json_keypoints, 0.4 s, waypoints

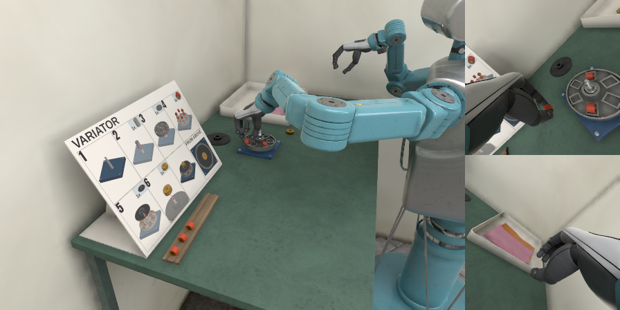R 533 -170 204, 34 5 -94, 93 15 35, 24, tips 15 27 124, 21 66 125, 4 66 125. L 569 363 81, 0 -1 -100, -96 -29 0, 3, tips 15 -33 124, 16 -57 125, 7 -45 63. Base. Camera -22 1084 565, 58 -64 -50, -74 -67 0
{"right": {"points": [492.3, -176.2, 316.5, 512.8, -173.4, 196.3, 554.0, -166.9, 211.6], "thumb": [14.9, 26.9, 124.2], "index": [21.0, 66.4, 125.0], "middle": [4.2, 66.3, 125.1]}, "left": {"points": [569.3, 364.1, 200.9, 558.6, 359.8, 80.9, 580.4, 366.5, 80.9], "thumb": [15.3, -33.2, 124.2], "index": [15.9, -57.1, 125.4], "middle": [6.7, -44.9, 63.0]}, "base": [0.0, 0.0, 0.000]}

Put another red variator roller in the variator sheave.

{"right": {"points": [492.3, -175.9, 316.7, 512.9, -173.2, 196.5, 554.0, -166.6, 211.8], "thumb": [15.1, 27.2, 124.5], "middle": [4.3, 65.5, 125.3]}, "left": {"points": [583.0, 318.8, 194.5, 573.5, 317.3, 74.5, 593.4, 319.7, 74.6], "thumb": [16.3, -43.1, 120.8], "index": [17.3, -47.4, 122.5], "middle": [6.7, -45.0, 63.0]}}
